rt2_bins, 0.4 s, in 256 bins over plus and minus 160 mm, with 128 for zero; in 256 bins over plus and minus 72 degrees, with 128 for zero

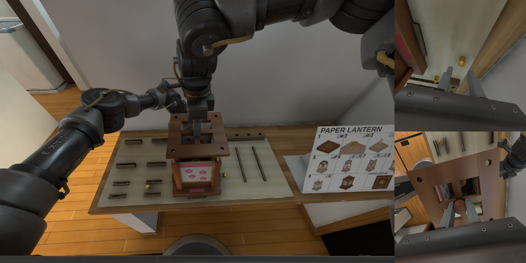R 441 -4 327, 0 0 -100, 100 5 0, 25. L 647 -7 67, 2 -47 -88, 100 5 0, 36. Base. Head 0 48. Camera 128 -6 657, 67 0 -74, 0 -100 0

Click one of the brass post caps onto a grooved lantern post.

0 127 131 115 128 128 128 255 128 128 128 128 128 128 172 128 128 128 128 128
